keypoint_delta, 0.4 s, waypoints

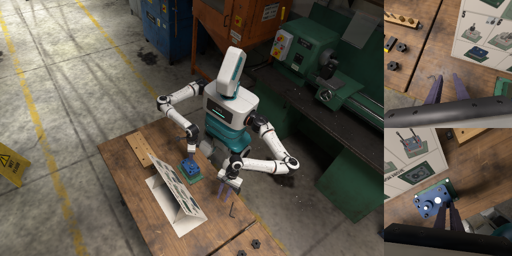R 49 1333 935, 0 100 0, 4 0 100, 11. L 224 1311 650, -17 94 -29, -86 0 52, 32. Base. Camera 2310, 3 75 66, 100 -4 0

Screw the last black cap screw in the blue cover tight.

R500500500516500487484500512 L500500500 B500500500
